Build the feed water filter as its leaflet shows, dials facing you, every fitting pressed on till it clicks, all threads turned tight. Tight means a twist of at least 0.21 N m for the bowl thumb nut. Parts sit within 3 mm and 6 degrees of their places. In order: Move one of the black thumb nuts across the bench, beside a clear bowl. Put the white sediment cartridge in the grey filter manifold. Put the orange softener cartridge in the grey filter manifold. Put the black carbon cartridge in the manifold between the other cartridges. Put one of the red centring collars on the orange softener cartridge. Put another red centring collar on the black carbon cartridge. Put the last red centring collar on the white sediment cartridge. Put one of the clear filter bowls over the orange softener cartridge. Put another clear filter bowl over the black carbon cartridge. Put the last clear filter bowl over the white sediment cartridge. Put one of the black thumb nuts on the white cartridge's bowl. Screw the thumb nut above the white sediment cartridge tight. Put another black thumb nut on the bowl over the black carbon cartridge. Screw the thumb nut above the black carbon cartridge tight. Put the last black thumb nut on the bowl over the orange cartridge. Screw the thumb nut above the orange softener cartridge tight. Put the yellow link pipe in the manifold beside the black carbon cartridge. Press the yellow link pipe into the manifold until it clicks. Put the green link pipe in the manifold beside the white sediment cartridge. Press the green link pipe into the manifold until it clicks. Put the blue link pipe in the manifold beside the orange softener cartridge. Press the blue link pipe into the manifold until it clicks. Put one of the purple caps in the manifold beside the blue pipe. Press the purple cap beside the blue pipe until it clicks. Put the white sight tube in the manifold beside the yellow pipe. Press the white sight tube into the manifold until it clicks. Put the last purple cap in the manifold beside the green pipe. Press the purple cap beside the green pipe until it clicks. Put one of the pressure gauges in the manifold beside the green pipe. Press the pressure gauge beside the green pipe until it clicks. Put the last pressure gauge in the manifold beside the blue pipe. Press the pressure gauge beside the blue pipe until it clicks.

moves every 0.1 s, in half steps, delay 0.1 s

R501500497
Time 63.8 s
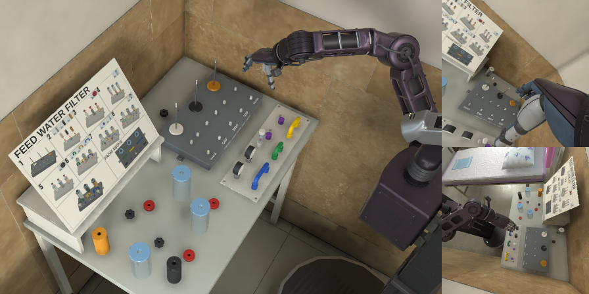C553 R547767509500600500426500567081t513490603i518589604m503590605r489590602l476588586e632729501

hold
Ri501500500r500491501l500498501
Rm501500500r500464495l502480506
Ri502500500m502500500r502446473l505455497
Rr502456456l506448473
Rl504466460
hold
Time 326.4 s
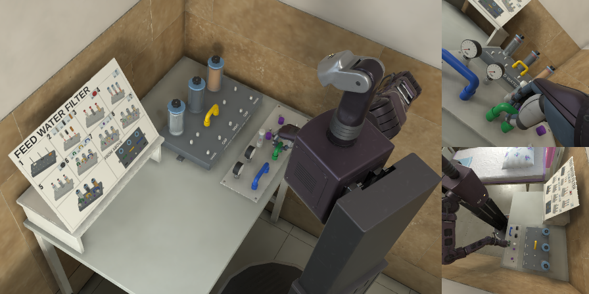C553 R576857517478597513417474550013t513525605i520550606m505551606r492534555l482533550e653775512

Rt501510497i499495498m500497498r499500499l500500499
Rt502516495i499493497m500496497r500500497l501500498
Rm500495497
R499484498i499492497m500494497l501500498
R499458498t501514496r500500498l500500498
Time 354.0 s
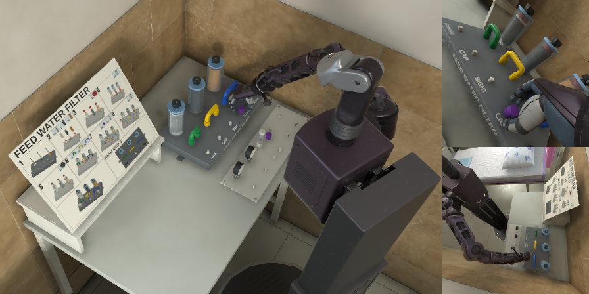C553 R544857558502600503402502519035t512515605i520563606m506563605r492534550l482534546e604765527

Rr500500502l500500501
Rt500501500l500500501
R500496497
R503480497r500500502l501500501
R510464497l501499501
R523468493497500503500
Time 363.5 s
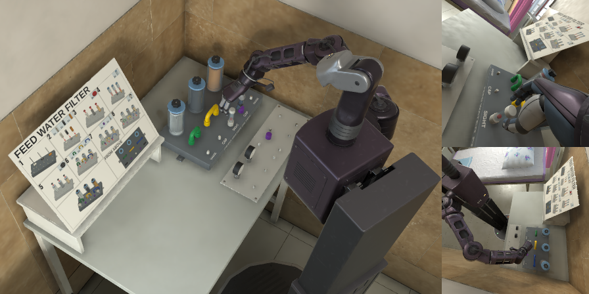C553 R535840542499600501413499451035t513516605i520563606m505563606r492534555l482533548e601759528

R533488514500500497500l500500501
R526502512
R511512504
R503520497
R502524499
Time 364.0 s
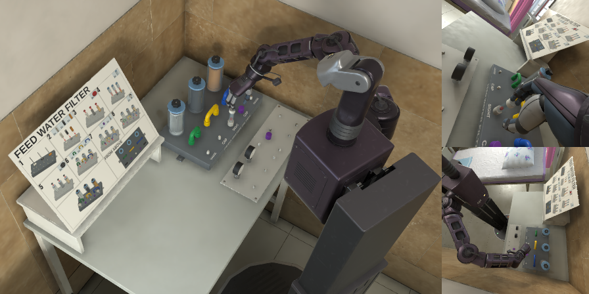C553 R541838545500600501413500451035t513516605i520563606m505563606r492534555l482533550e605757529

R506534500
R510544502
R509544505
R509544505i499501501m500501501
hold
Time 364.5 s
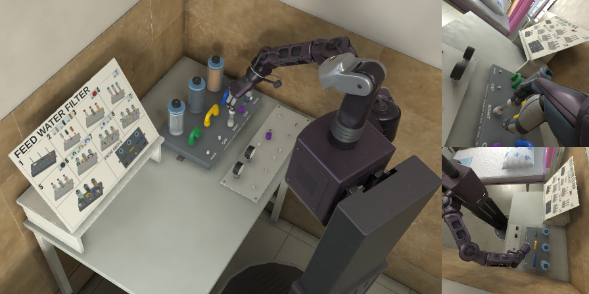C553 R540839545496600500413497451034t513516605i520563604m505562604r492534555l482533550e605760528

hold
R504516502
R506492498502502490500i499500502m500501502
R531482487502506493500
R563484473502512496500
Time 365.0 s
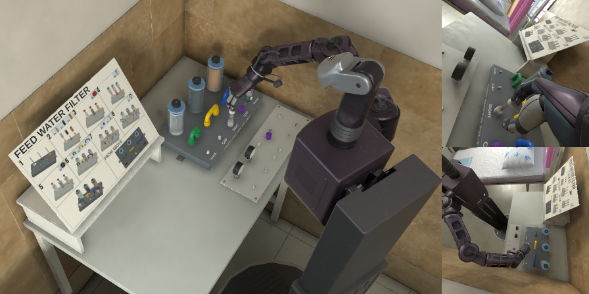C553 R541839545498600499413498451036t513516605i520564605m505564605r492534555l482533550e606758529

R588508462502516499500i500499500m500499500
R596538461502516499500i501500499m500499499
R589564467502516499500
R578576471499514498500
R554572478499510498500
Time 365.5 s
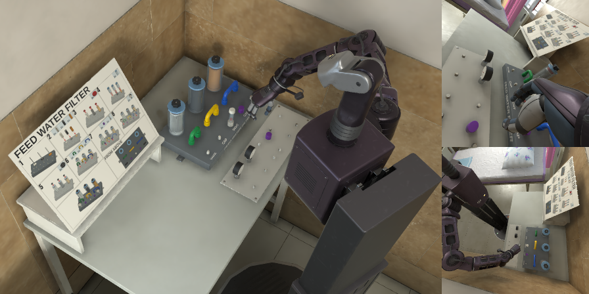C553 R561844538500600501407500463034t513516605i520562605m505563605r492534555l482533550e625755529

R532562486500506500500
R513536494
hold
R499500498
hold
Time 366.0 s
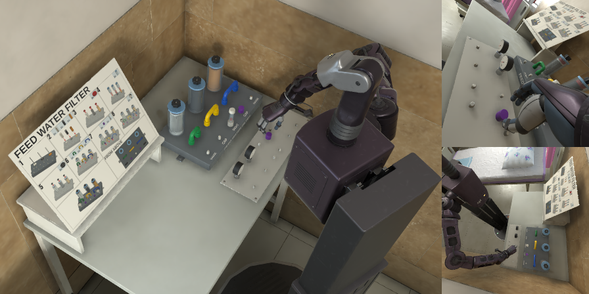C553 R569857535500600500406500467034t513516605i520563605m505563605r492534555l482533550e630763526

hold
R500516497
R500532497
R499540498
R497534497
R499520496
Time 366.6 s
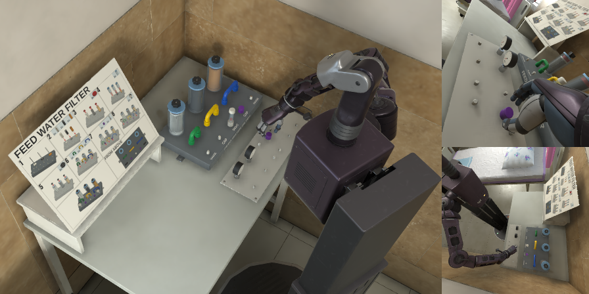C553 R569862535500600500406500467034t513516605i520563605m505563605r492534555l482533550e629768525

R500508497
hold
hold
hold
Rt500505500i500496500m500495500
R499498498
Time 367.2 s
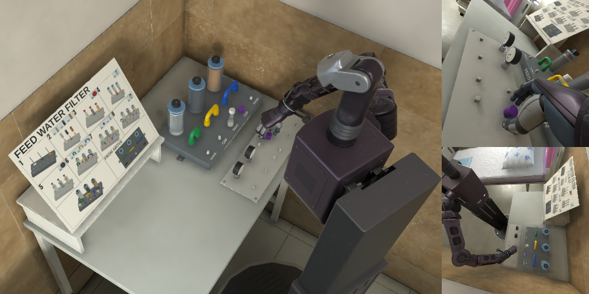C553 R569865535500600500406500467034t513516605i520563605m505563605r492534555l482533550e628770524

Rt500505500i500496500m500495500
Rt500505500i500496500m500495500
Rt500505500i500496500m500495500
Rt500504500i500496500m500495500
Rt500504500i500496500m500495500
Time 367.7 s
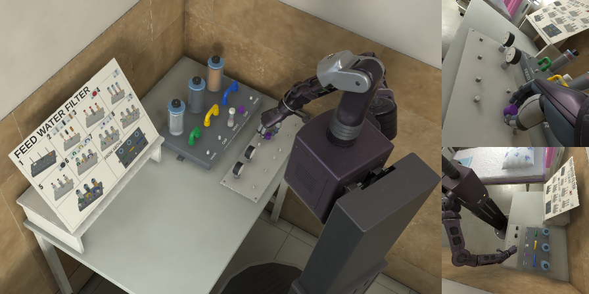C553 R569865535500600500406500467018t513524605i520555605m505554605r492534555l482533550e628770525

Rt500500499i500496500m501500500
Ri500495500m500501499
Ri500495500
Rt500503500i499500500m500498500
Rt501508499i499499499m500496499r500500499l500500499
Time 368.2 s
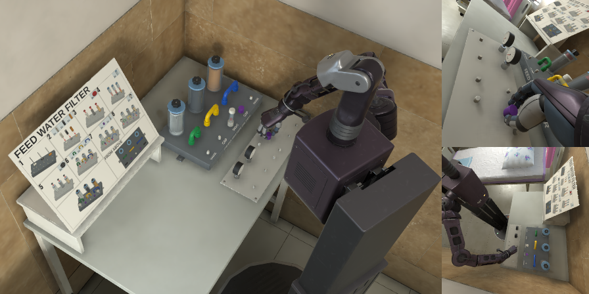C553 R569865535500600500406500467017t513523604i521551606m505554605r492534555l482533550e628770525

R499488498t501507499i499500499r500500498l500500498
R499466498i500498499m500497499r500500497
R492438496i500497499l501500498
R481416493t500506498m500496499r500500498l501501498
R460414489t500507498r500500498
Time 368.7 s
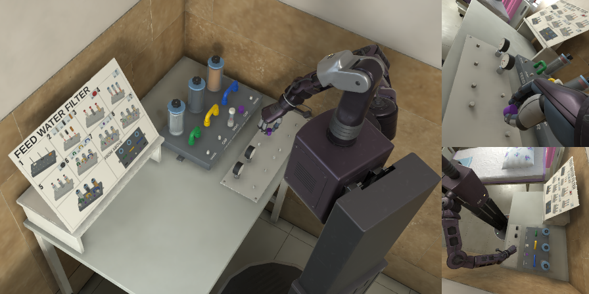C553 R568854534500600501406500467016t513525604i520552605m506553605r492534552l482533547e629761527

R436424486499500498500i499496499r500500498l500500498
R416446481t500508498m499495498r500500498l500500498
R405466478r500501498
R401486479l500501498
R398498478r500501498
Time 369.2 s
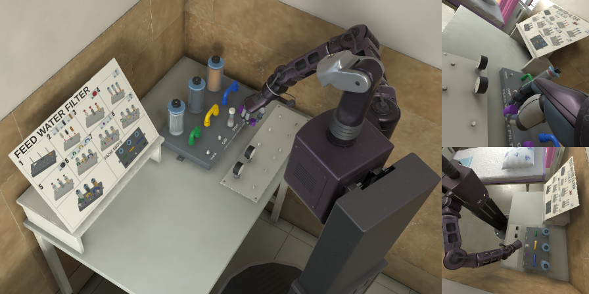C553 R550842531500600500406500467015t513525604i520552605m505553605r492534550l482533545e618751530

R400510477
R403520477t500509498l500501499
R421532480r499501499
R449540486
R477534491
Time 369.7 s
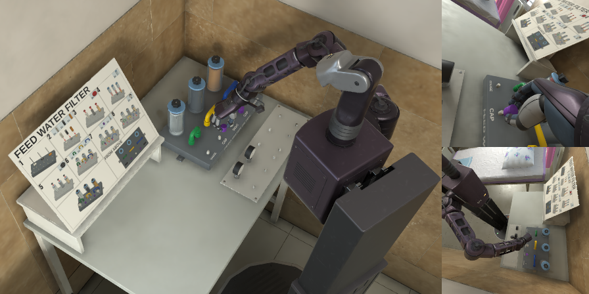C553 R527847526501600500406501467015t513525604i520552605m505553605r492535548l482535543e596756527

hold
R500504497
hold
hold
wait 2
R499498498
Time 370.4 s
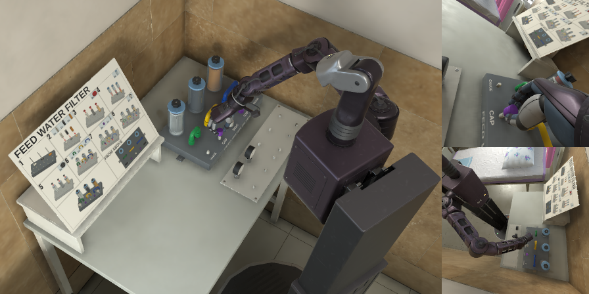C553 R525850526500600500406500467015t512525604i520552605m505553605r491536548l482535543e593760526

hold
R499498498
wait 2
R502504496506500500500
R500510494511500501500
R500518494
R500522494506500500500
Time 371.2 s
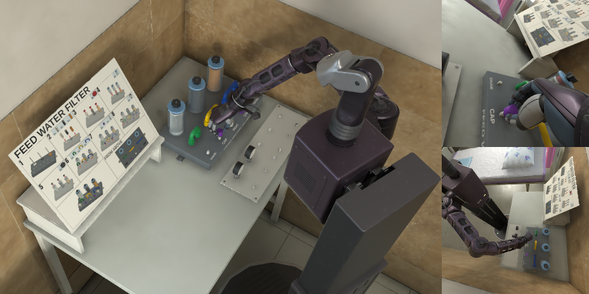C553 R525852526500600504406501467015t512525604i520552605m505553605r491536548l482535543e592760526

R502526496
R500526497
R500516497
R500506497
hold
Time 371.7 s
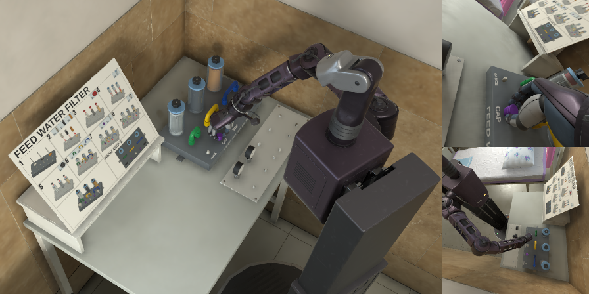C553 R525857526500600506406501467015t512525604i520552605m505553605r491536548l482535543e591765524

hold
Rt500504499i500498500m500497499
Rt501500500i500500501m500499500
R499500498t500498500i500502500m500502500
Rt500496500i500504500m500505500
Rt500491500i500510499m500510500r500500501l500500501
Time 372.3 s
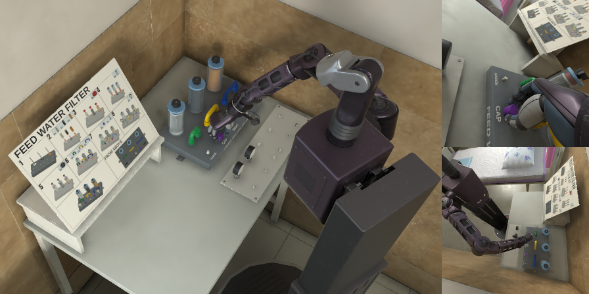C553 R525857526500600506406502467018t513523605i520553606m505554605r491536548l482535543e591765524

Rt500493500r500499504l500499503
Rr500499503
Rm501501500r501498503l501498504
Rr501498503l500500503
hold
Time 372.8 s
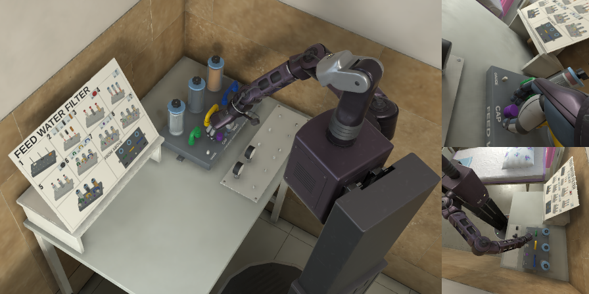C553 R525857526500600506405502467034t512516604i520562605m505563605r492534551l482533547e591765524

Rr500500502l500500501
R500498497r499501502l501499502
R502488499
R506470500
R517466504497500500500r500500501
R532478510492500499500
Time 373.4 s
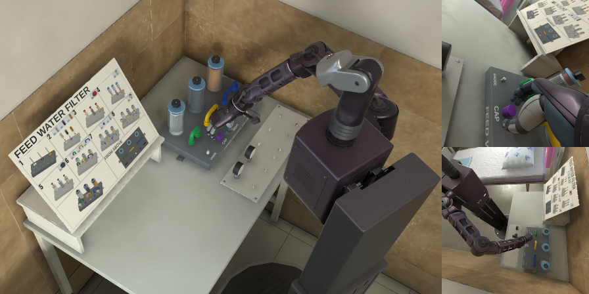C553 R526855526500600506406501467034t512516604i520562605m506562605r491534555l482533550e592762525

R533496511489500499500
R518508506
R506516500
R502522499
R504528499
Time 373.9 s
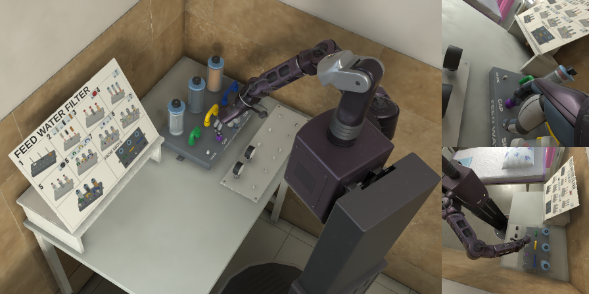C553 R531854528500600500405500467034t512516604i520562605m506562605r492533555l482533550e598763526

R510540499i500502501
R511544501m500503502
Ri500503502m500504502
Ri500504503
R508542501m500504503
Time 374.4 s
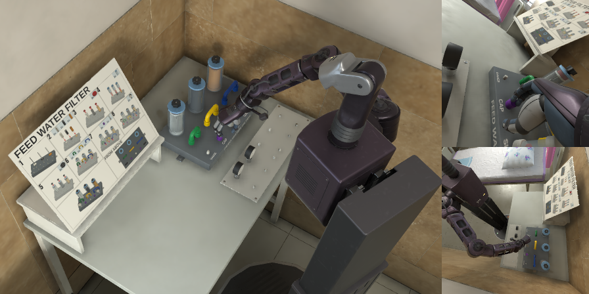C553 R531855528496600500405497468033t512515605i520561604m505561604r492533555l482533550e599767526

Ri500504503
R508540501m499505503
R506518500i500505503
R500496497502502490500
R483484489501514492500m500504502
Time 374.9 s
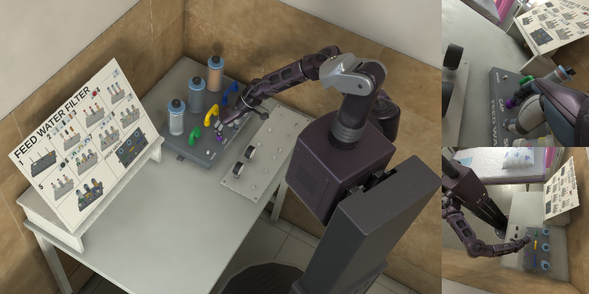C553 R532854528497600499405497468036t512515605i519563606m505564606r492533555l482533550e599764526

R467476476502526496500m500502501
R465470467503534497500i500498499m501498499
R472470464502538499500i500497498
R483474467500534500500m500497498e461452494
R493482470500530500500e485472497
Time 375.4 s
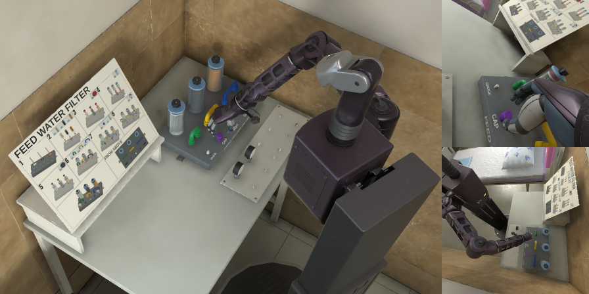C553 R526849523500600500401500489036t512516604i520563606m505564606r492533555l482533550e590753526

R501486467502528499500e494482500
R508482457502532499500e501486502
R516478442500536500500e515496506
R529476431499538498500e528512508
R540478427499538498500e539532509
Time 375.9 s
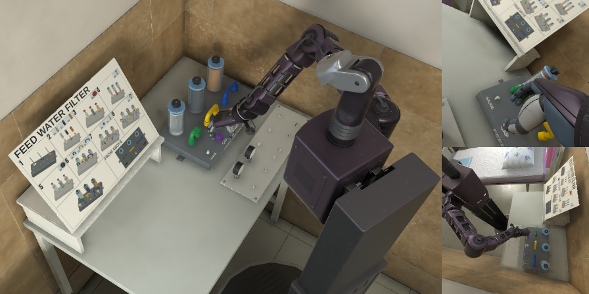C553 R526844513500600500402500517035t512516604i520563605m505563605r492533555l482533550e589748526

R549480422500538500500e550556507
R555486422500536500500e552576500
R548498436500530500500
R534510453500522500500
R515510474
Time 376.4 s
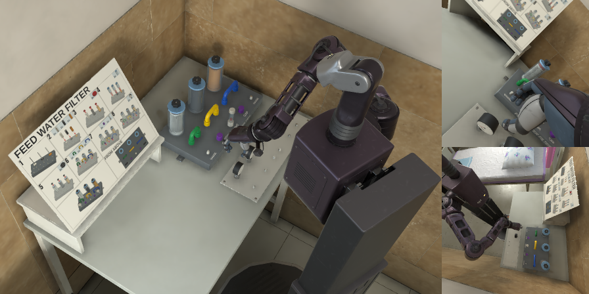C553 R539840495500600500412500547035t512516604i520563605m505563605r492533555l482533550e599761527

hold
hold
hold
hold
R497502497
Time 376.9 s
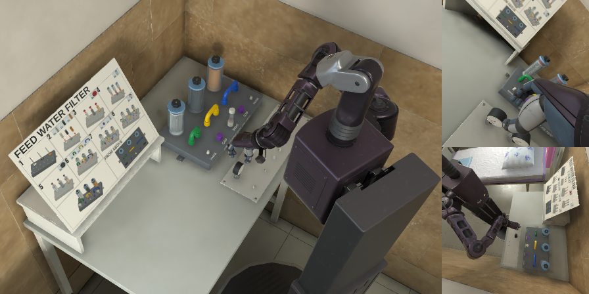C553 R541841492500600500414500551035t512516604i520563605m505563605r492533555l482533550e600765526

hold
R497502497
hold
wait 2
Re484486500
Re460464499
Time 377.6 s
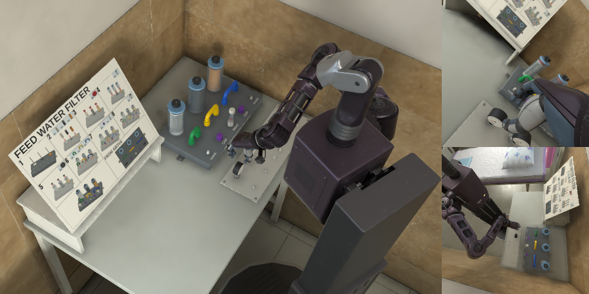C553 R540842492500600500414500551035t512516604i520563605m505563605r492533555l482533550e599765526

Re442448496
Re433440491
Re428442482
Re439454481
hold
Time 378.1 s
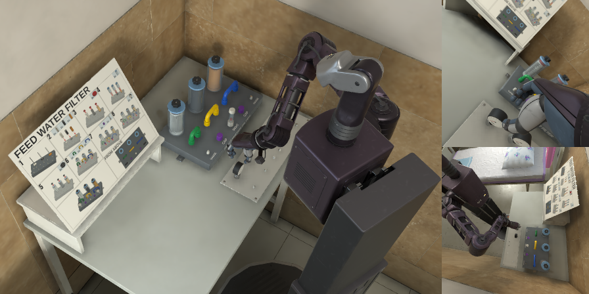C553 R540842492500600500414500551035t512516604i520563605m505563605r492533555l482533550e586753525

hold
hold
R502508499
R503516497
R503514497502502499500e508522501
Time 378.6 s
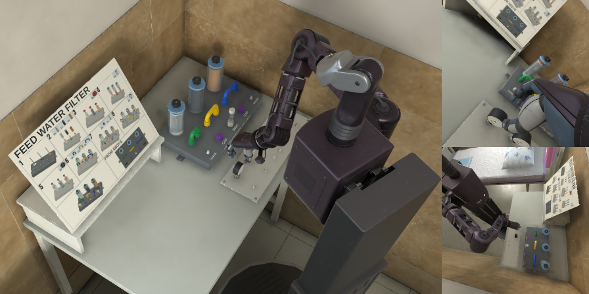C553 R540842492500600500414500551035t512516604i520563605m505563605r492533555l482533550e582750523

R500504497e506512500
Re503504500
hold
hold
R497520497500500503500e511526501
